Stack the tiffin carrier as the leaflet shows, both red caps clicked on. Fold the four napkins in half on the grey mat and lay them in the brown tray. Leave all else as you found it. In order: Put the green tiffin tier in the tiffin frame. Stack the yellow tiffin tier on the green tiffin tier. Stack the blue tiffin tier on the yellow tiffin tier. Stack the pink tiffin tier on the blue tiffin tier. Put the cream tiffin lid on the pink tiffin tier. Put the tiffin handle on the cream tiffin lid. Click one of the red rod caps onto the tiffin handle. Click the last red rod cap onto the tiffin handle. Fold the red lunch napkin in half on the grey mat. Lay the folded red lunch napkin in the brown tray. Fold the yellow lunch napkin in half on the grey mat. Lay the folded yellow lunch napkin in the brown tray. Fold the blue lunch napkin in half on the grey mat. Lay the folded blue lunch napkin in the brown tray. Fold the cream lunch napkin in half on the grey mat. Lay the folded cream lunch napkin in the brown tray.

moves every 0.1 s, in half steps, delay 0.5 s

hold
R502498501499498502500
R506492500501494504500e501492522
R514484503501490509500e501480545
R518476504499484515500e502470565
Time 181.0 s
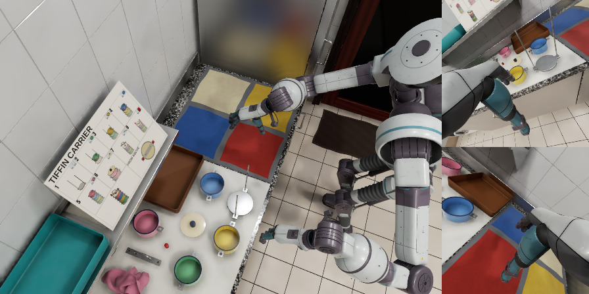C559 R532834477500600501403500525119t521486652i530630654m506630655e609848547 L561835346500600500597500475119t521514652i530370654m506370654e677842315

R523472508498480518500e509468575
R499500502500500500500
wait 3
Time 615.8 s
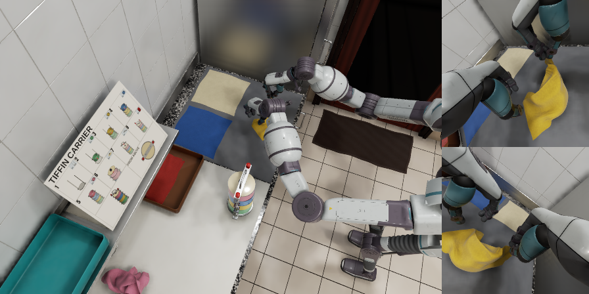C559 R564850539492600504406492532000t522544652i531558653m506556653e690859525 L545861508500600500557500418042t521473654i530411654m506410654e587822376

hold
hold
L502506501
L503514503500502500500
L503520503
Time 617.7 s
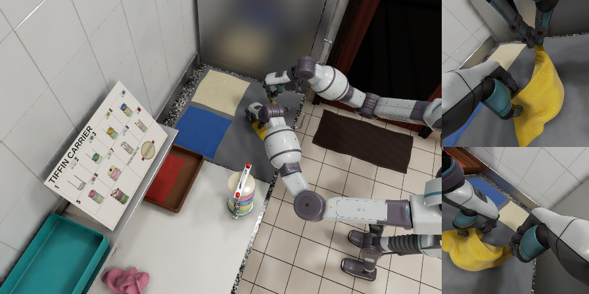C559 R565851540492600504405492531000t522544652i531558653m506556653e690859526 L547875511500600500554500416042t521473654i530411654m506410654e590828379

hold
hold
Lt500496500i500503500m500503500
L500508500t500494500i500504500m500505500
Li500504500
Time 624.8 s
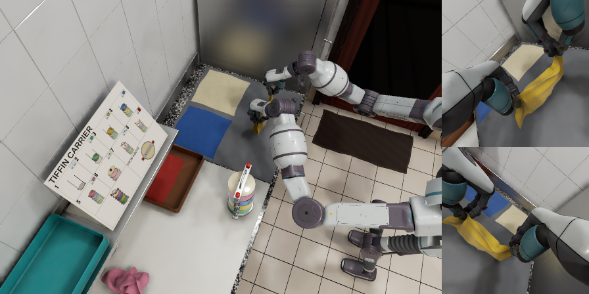C559 R565842538494600503403493525000t521544652i531558653m506556653e687855527 L546851499497600501573503432000t523456652i529435653m506440654e586822370

R500490500501498498500 L499482491500494500500
L499492496
hold
hold
hold
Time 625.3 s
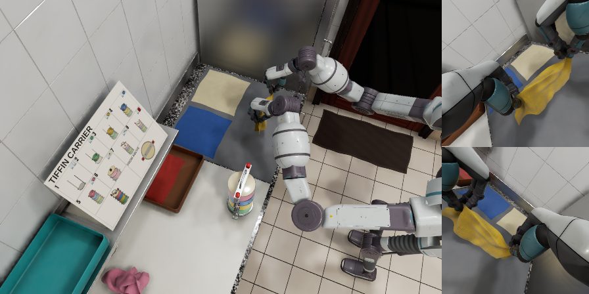C559 R565837537494600502402494521000t521544652i531558653m506556653e685852529 L545841494495600502580505440000t523456652i529435653m506440654e584819366

hold
hold
hold
hold
hold
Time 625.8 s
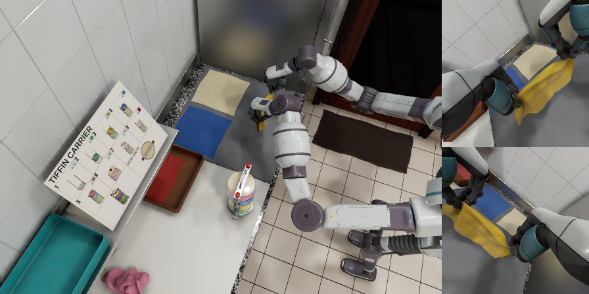C559 R565837537495600502402495520000t521544652i531558653m506556653e684851529 L545840493496600502581505442000t523456652i529435653m506440654e584818366

hold
hold
hold
hold
hold
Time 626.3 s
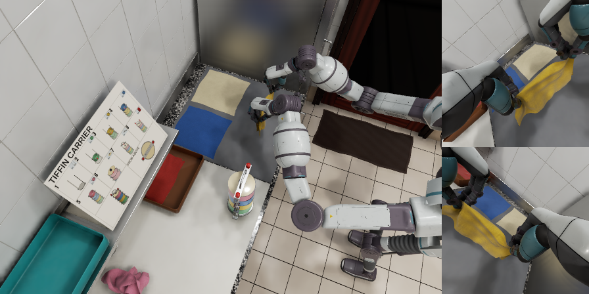C559 R565837537495600502402495520000t521544652i531558653m506556653e684851529 L545840493496600502581505442000t523456652i529435653m506440654e584817366

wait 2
R493502502 L493500502
R486504503 L486502503
R476506506 L476506508
R469508510 L469508510500498500500
R461510514498500499500 L461510514
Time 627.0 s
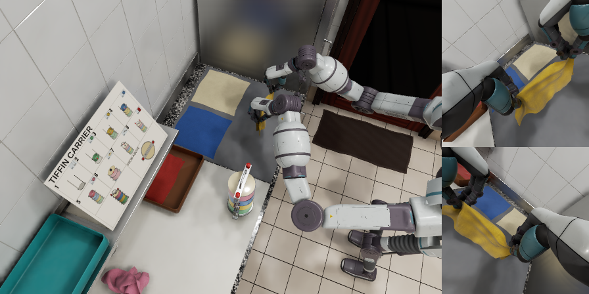C559 R565837537495600502402495520000t521544652i531558653m506556653e684851529 L545840493496600502581505442000t523456652i529435653m506440654e584817366

R457512514 L455510514500498500500
R453512513500502500500 L453512513
R455512514 L455510514500498500500e499488521
R457516512500502500500 L459516513500498500500e500490519
R467526509 L465524509501498498500
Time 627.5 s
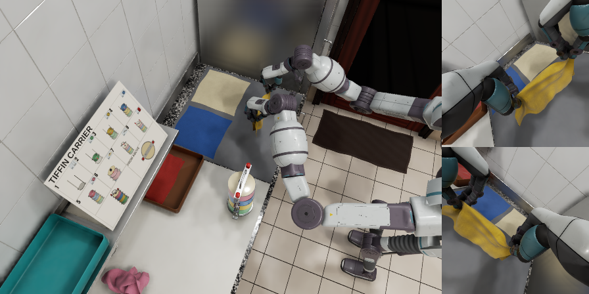C559 R559838539496600502402495520000t521544652i531558653m506556653e681850528 L540841495496600502582505442000t523456652i529435653m506440654e584817368

R487534502500500500500 L487534502499500497500
R508540494501500498500 L508538494
R523540489 L525540490
R530534487 L530538487500500500500
R530538487499500497500 L530536487501500498500
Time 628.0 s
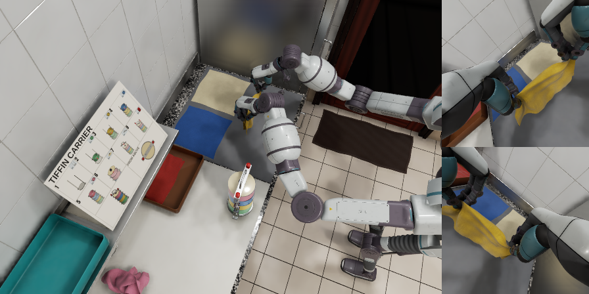C559 R548842542497600501402497521000t521544652i531558653m506556653e674846526 L529844498497600501582503444000t523456652i529435653m506440654e584815373

R530538487 L530538487499500497500
R528538487497500497500 L528538487499500497500
R531538485 L529538485499500497500
R531534485 L531536485e506518479
R533534484 L533532484499500497500
